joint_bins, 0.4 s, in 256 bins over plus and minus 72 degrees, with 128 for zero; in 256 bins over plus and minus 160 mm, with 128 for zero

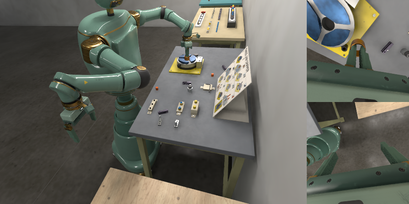R joints 83 17 78 118 39 139 -7, 162 -579 274, 0 0 -100, 0 -100 0, 110. L joints 82 70 -91 113 110 -96 95, 399 352 149, 0 0 -100, 39 -92 0, 9. Torso joints 419. Base. Camera 635 -972 805, -30 72 -63, 95 31 -10

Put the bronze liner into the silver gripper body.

128 128 128 128 128 128 128 255 120 143 130 116 125 140 105 37 128 128 128 128
